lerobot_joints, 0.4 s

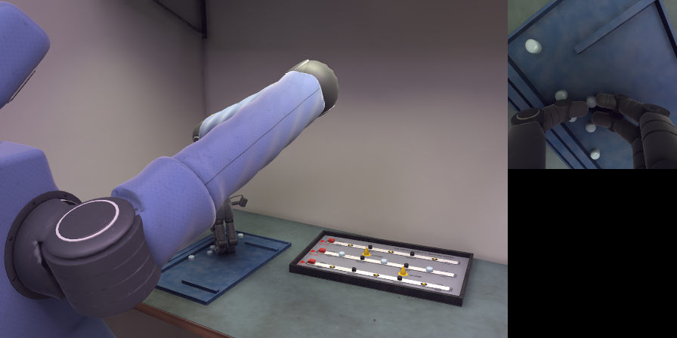R joints 110 15 -119 94 -66 18 -58, 795 5 10, 0 -1 -100, -69 -72 1, 7, tips 0 -18 159, 15 14 161, -15 10 159. Torso joints 539. Base. Camera -411 -719 635, 86 44 -26, 44 -90 -3
{"j1.pos": 110.5, "j2.pos": 14.6, "j3.pos": -118.5, "j4.pos": 93.7, "j5.pos": -66.2, "j6.pos": 18.1, "j7.pos": -58.2, "grip.pos": 5, "thumb_x.pos": 0.0, "thumb_y.pos": -17.8, "thumb_z.pos": 159.0, "index_x.pos": 15.2, "index_y.pos": 13.7, "index_z.pos": 160.5, "middle_x.pos": -15.2, "middle_y.pos": 9.8, "middle_z.pos": 159.3, "t1.pos": 539.4, "forward.pos": 0.0, "left.pos": 0.0, "turn_left.pos": 0.0}

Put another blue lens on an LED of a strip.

{"j1.pos": 111.4, "j2.pos": 14.9, "j3.pos": -118.1, "j4.pos": 93.9, "j5.pos": -66.9, "j6.pos": 19.0, "j7.pos": -58.6, "grip.pos": 0, "thumb_x.pos": 0.0, "thumb_y.pos": -15.6, "thumb_z.pos": 158.1, "index_x.pos": 15.2, "index_y.pos": 10.9, "index_z.pos": 159.4, "middle_x.pos": -15.2, "middle_y.pos": 10.5, "middle_z.pos": 159.3, "t1.pos": 539.5, "forward.pos": 0.0, "left.pos": 0.0, "turn_left.pos": 0.0}
